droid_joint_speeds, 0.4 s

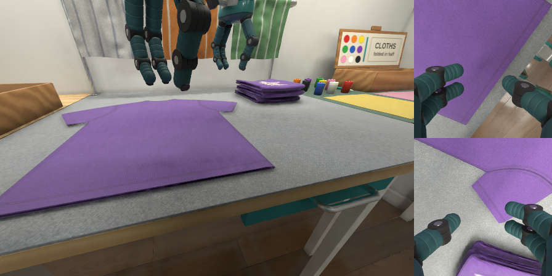R joints 113 61 -70 83 96 -96 22, 588 -203 908, 0 -1 -100, 90 43 0, 48, tips 0 -34 145, 12 32 146, -12 32 146. L joints 116 36 -64 112 -84 99 -51, 378 -29 904, 0 1 -100, -90 -44 0, 42, tips 0 30 145, 12 -29 146, -12 -29 146. Torso joints 369. Base. Head -15 28. Camera 181 -24 918, 85 -23 -47, -26 -97 0

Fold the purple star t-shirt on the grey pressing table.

[-0.07, -0.10, -0.03, -0.21, -0.08, 0.08, 0.38, 0.60, 0.000, 0.000, 0.000, 0.000, 0.000, 0.000, 0.000, 0.000, 0.000, 0.04, -0.41, -0.11, -0.27, -0.16, -0.07, -0.43, 0.60, 0.000, 0.000, 0.000, 0.000, 0.000, 0.000, 0.000, 0.000, 0.000, 0.000, 0.000, 0.000, 0.000, 0.00, 0.00]
